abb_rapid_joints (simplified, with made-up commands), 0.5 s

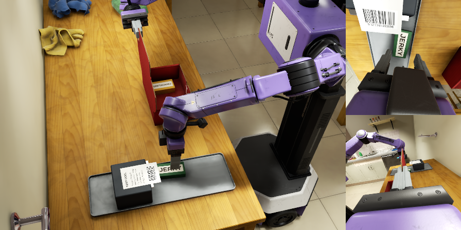R joints 93 39 81 61 31 -81 108, 633 -104 262, 0 100 0, 100 0 -1, 2. L joints 123 33 31 73 -27 -76 32, 608 326 78, 3 -1 -100, -9 -100 1, 64. Torso joints 712. Base. Camera 772 1020 1028, -16 -67 -73, -97 23 0
T_ROB_R: MoveAbsJ [92.6,39.3,80.5,61.3,31.2,-81.5,107.7], v10, fine, tool0;
T_ROB_R: g_MoveTo 1.8;
T_ROB_L: MoveAbsJ [123.2,33.0,30.7,72.7,-27.0,-76.2,31.7], v10, fine, tool0;
T_ROB_L: g_MoveTo 64.2;
Set_torso [712.3];
Set_base [0.0,0.0,0.0];

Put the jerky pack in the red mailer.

T_ROB_R: MoveAbsJ [92.5,39.2,80.6,60.9,31.3,-81.9,107.8], v10, fine, tool0;
T_ROB_R: g_MoveTo 0.0;
T_ROB_L: MoveAbsJ [119.2,32.2,30.7,69.5,-27.9,-73.6,29.2], v60, fine, tool0;
